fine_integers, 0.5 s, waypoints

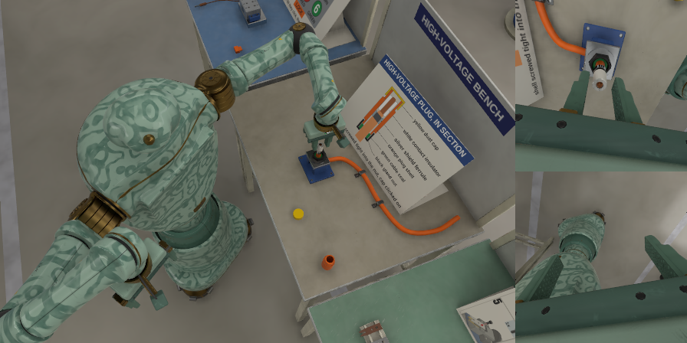R 318 -261 1233, 0 0 -100, 0 -100 0, 110. L 391 344 1020, 0 0 -100, -60 -80 0, 31. Base. Camera 622 -245 2075, -29 34 -90, 81 58 -4
31788,-26129,123322,31415,-5,-9,11000,39083,34386,101994,-29777,9931,-68,3144,0,0,0

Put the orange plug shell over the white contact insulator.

31788,-26154,123306,31419,-4,-6,11000,45107,26509,102991,-29778,9931,-65,4344,-2,5,0
